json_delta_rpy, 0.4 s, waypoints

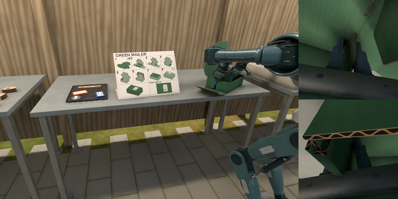R 536 -138 25, 42 -4 -91, -27 95 -16, 23. L 496 103 29, 25 12 -96, -42 91 0, 19. Base. Camera -339 1105 475, 79 -44 -42, -48 -87 1

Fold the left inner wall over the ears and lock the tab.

{"right": {"position": {"x": -1.3, "y": -6.3, "z": -28.8}, "rotation": {"roll": -2.1, "pitch": -2.2, "yaw": -1.5}, "grip": 0.18}, "left": {"position": {"x": -23.6, "y": -6.4, "z": 68.6}, "rotation": {"roll": -0.9, "pitch": 1.6, "yaw": 1.0}, "grip": 0.24}, "base": {"forward": 0.1, "left": -0.1, "turn_left": 0.0}}
